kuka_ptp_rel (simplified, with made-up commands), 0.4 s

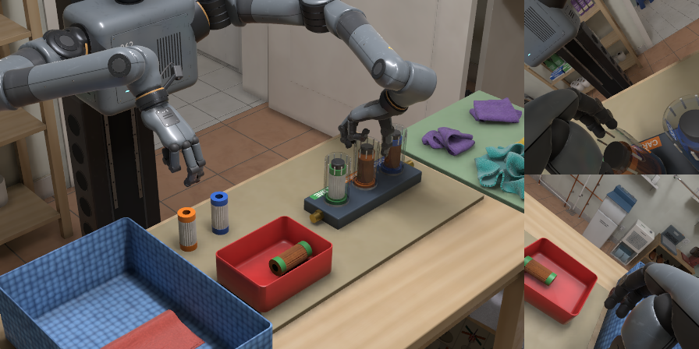R joints 62 85 -40 112 -103 78 -136, 536 -211 1077, 0 0 -100, 100 0 0, 49, tips 17 14 123, 26 79 125, 6 80 125, -13 40 67. L joints 90 48 -85 54 129 -114 -134, 595 254 981, 0 -1 -100, 96 29 0, 67, tips 17 -5 124, 27 -88 125, 6 -89 125, -13 -40 66. Torso joints 611. Base. Camera 1738 -1019 1990, -64 54 -54, 65 76 -1

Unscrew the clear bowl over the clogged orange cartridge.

R: PTP_REL {A1 -0.14, A2 0.03, A3 -0.04, A4 -0.06, A5 -0.02, A6 -0.18, A7 -0.08}
L: PTP_REL {A1 0.98, A2 -1.28, A3 -2.19, A4 -1.13, A5 0.19, A6 -0.77, A7 -3.53}
L: GRIP(67.1)
